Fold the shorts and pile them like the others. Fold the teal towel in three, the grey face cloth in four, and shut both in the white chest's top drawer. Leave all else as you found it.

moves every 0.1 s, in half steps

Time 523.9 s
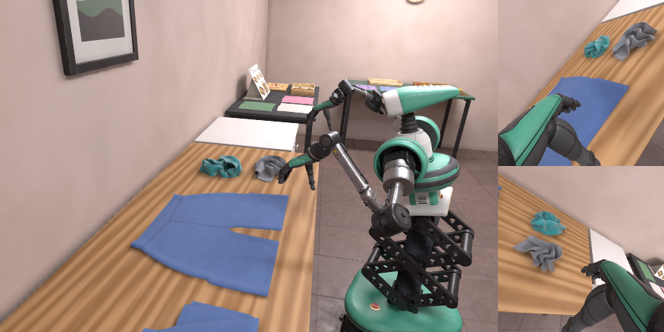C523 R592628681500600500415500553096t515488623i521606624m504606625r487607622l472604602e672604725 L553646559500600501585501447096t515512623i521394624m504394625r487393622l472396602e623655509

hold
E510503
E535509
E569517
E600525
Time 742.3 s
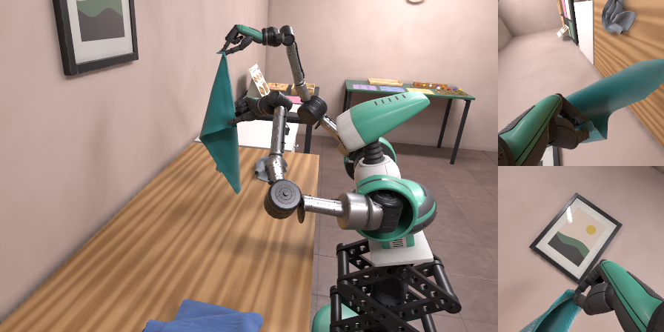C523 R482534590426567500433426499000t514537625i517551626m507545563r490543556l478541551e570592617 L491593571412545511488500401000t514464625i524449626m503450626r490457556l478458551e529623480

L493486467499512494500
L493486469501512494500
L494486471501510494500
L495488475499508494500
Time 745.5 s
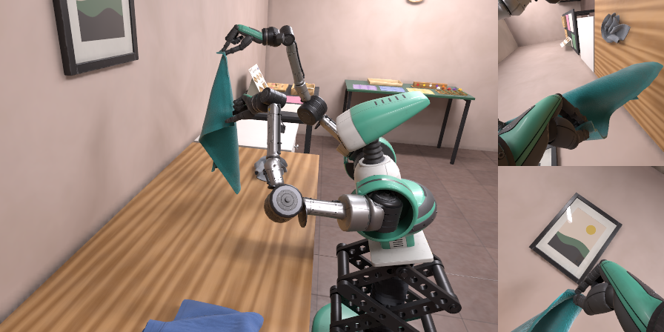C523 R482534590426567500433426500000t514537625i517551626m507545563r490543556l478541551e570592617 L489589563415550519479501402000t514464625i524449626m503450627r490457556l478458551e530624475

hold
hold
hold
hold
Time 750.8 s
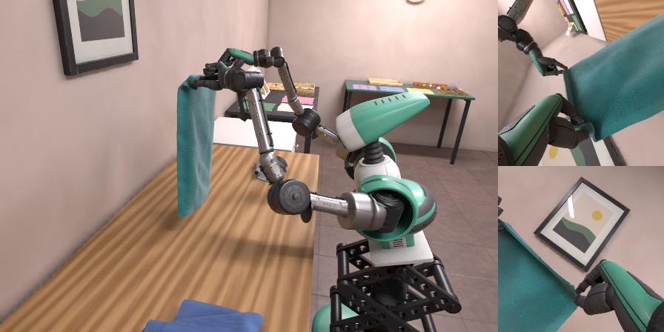C523 R476555596428569500431428500000t514538625i517551626m507545563r490543556l478541551e567608627 L463553536403509521478500402000t514464625i524450626m509448627r490457556l478458551e532615469

hold
hold
hold
hold
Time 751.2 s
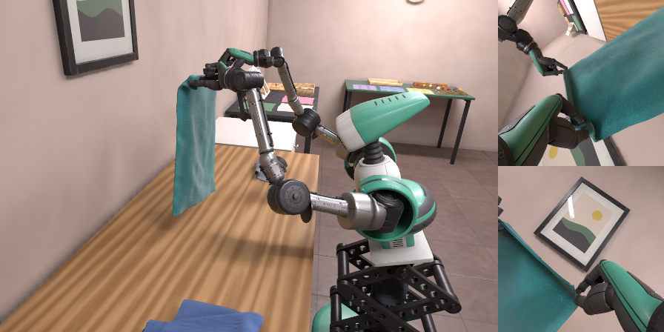C523 R476555596428569500431428500000t514538625i517551626m507545563r490543556l478541551e567608627 L463553536403509521478500402000t514464625i524450626m509448627r490457556l478458551e532615469

hold
hold
hold
hold
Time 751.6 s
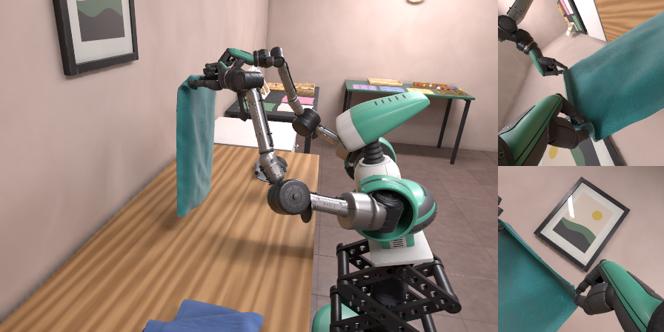C523 R476555596428569500431428500000t514538625i517551626m507545563r490543556l478541551e567608627 L463553536403509521478500402000t514464625i524450626m509448627r490457556l478458551e532615469

hold
hold
hold
hold
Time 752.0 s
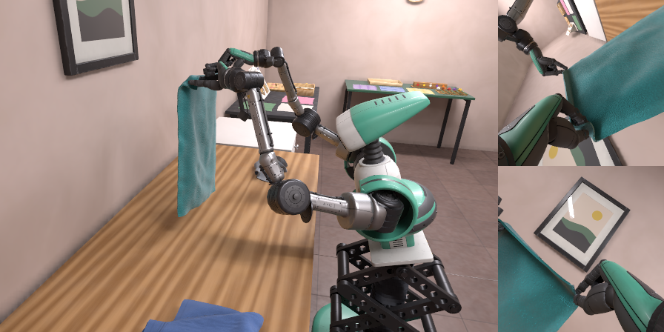C523 R476555596428569500431428500000t514538625i517551626m507545563r490543556l478541551e567608627 L463553536403509521478500402000t514464625i524450626m509448627r490457556l478458551e532615469

hold
hold
hold
hold
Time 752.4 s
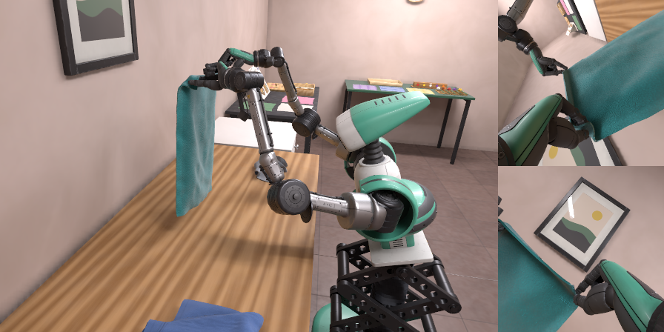C523 R476555596428569500431428500000t514538625i517551626m507545563r490543556l478541551e567608627 L463553536403509521478500402000t514464625i524450626m509448627r490457556l478458551e532615469

hold
hold
hold
hold
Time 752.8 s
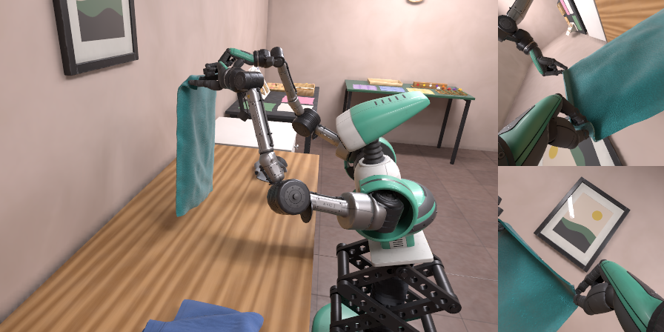C523 R476555596428569500431428500000t514538625i517551626m507545563r490543556l478541551e567608627 L463553536403509521478500402000t514464625i524450626m509448627r490457556l478458551e532615469

hold
hold
hold
hold
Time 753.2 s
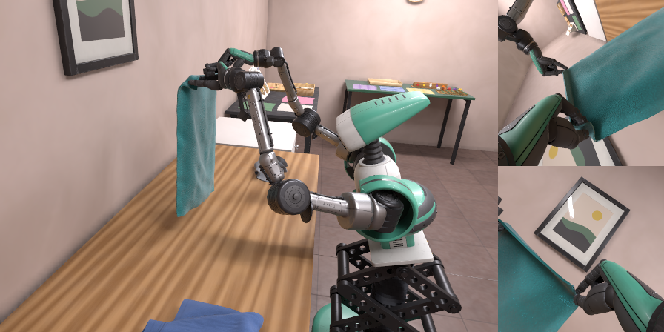C523 R476555596428569500431428500000t514538625i517551626m507545563r490543556l478541551e567608627 L463553536403509521478500402000t514464625i524450626m509448627r490457556l478458551e532615469

hold
hold
hold
hold
hold
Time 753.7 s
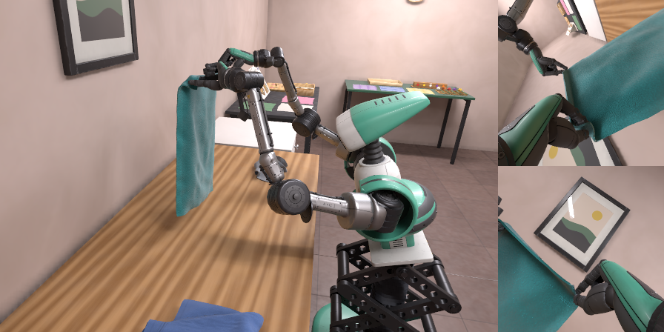C523 R476555596428569500431428500000t514538625i517551626m507545563r490543556l478541551e567608627 L463553536403509521478500402000t514464625i524450626m509448627r490457556l478458551e532615469

hold
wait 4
R487500507500502502500 L488504503500498502500
R473500510499502506500 L477510505501498504500
R464502512500500508500 L467516509501500504500
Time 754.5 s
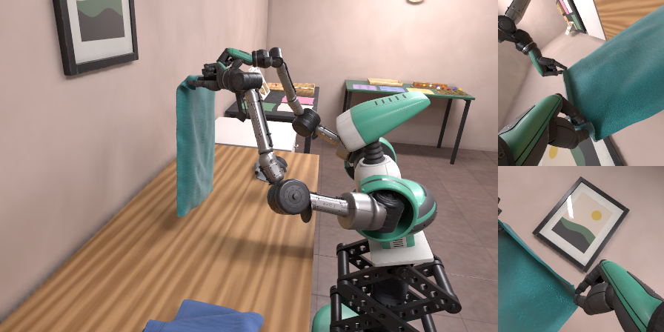C523 R474555597427568500432427501000t514538625i517551626m507545563r490543556l478541551e567609626 L461553537402507521479500402000t514464625i524450626m509448627r490457556l478458551e532616470

R464502512500500508500 L465516510501500504500
R466500512502500510500 L467514509501500506500
R465500510500502510500 L469514509502498508500
R463502510500502510500e497504497 L467514509
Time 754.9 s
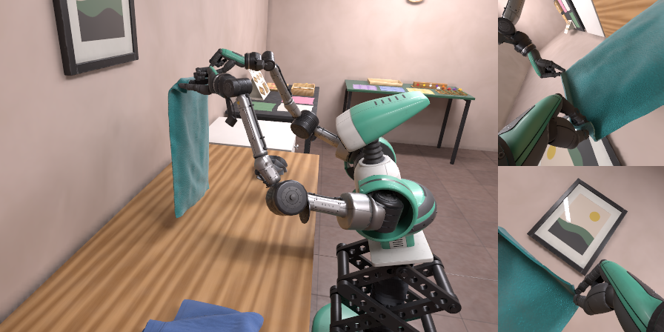C523 R466555599423563500437423500000t514538625i517551626m507545563r490543556l478541551e565610625 L454556539402504521479499402000t514464625i524450626m509448627r490457556l478458551e531618472

R461504510500500510500 L463516510503500505500
R461504510501500512500 L461514510502500508500
R457506511501500512500 L461514510502500508500
R453508510501500514500 L457512509502500508500
